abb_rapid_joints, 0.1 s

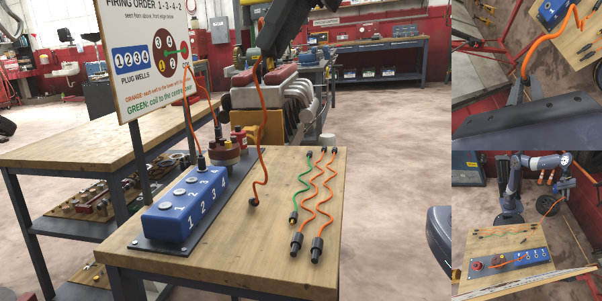R joints -38 20 46 -12 81 73, 509 297 1206, 54 16 -83, -46 -76 -45, 17. Torso joints 377. Camera 488 740 1221, 20 -93 -32, -98 -17 -10
MoveAbsJ [-38.4,20.3,46.1,-12.1,81.4,73.3], vmax, fine, tool0;
g_MoveTo 17.5;
Set_torso [377.4];

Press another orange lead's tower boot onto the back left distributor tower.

MoveAbsJ [-38.4,14.8,48.7,-9.7,91.7,65.3], vmax, fine, tool0;
g_MoveTo 0.5;
